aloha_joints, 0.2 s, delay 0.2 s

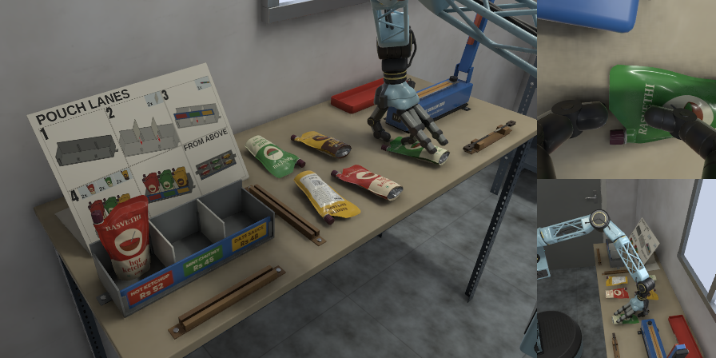R joints 10 70 -46 82 45 57 120, 619 -466 12, -19 1 -98, -98 10 19, 35, tips 0 -30 158, 30 125 156, 0 28 160, -30 125 157. Torso joints 581. Base. Camera 196 632 642, 52 -64 -56, -78 -63 0
[0.177, 1.220, -0.799, 1.439, 0.792, 1.000, 2.089, 0.23, 0.000, -0.030, 0.158, 0.030, 0.125, 0.156, 0.000, 0.028, 0.160, -0.030, 0.125, 0.157, 0.581, 0.000, 0.000, 0.000]

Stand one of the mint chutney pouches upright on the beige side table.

[0.181, 1.225, -0.792, 1.448, 0.798, 0.984, 2.080, 0.09, 0.000, -0.019, 0.157, 0.030, 0.125, 0.157, 0.000, 0.018, 0.160, -0.030, 0.124, 0.157, 0.580, 0.000, 0.000, 0.000]
